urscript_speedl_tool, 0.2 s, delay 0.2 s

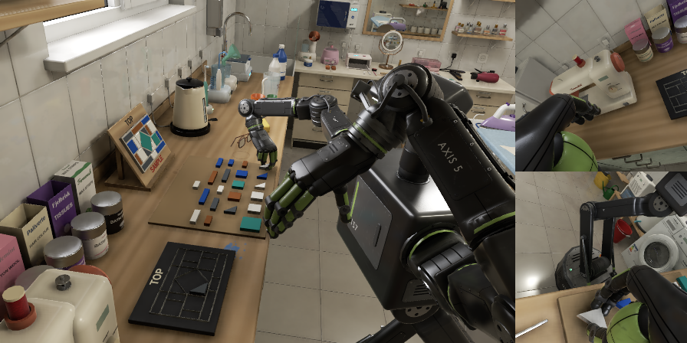R 83 698 1316, 1 100 0, 62 -1 -78, 16, tips 16 31 124, 24 62 125, 6 61 125, -10 41 58, -21 40 53. L 101 340 481, 0 100 0, 98 0 20, 96, tips 15 12 123, 21 -106 124, 4 -106 125, -13 -107 122, -28 -104 102. Base. Camera 725, 4 48 87, 100 -7 0

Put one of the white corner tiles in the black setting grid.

speedl(in_tool([0.002, 0.001, -0.098, 0.00, 0.00, 0.00]), a=5) # right
rq_move(255) # right
set_thumb([0.000, 0.009, 0.001]) # right
set_index([0.000, 0.000, 0.000]) # right
set_middle([-0.004, -0.006, -0.005]) # right
set_ring([0.000, 0.000, 0.000]) # right
set_little([-0.002, 0.006, -0.005]) # right
speedl(in_tool([0.000, 0.000, 0.000, 0.00, 0.00, 0.00]), a=5) # left
rq_move(0) # left
set_thumb([0.000, 0.000, 0.000]) # left
set_index([0.000, 0.000, 0.000]) # left
set_middle([0.000, 0.000, 0.000]) # left
set_ring([0.000, 0.000, 0.000]) # left
set_little([0.000, 0.000, 0.000]) # left
set_base([0.000, 0.000, 0.00])
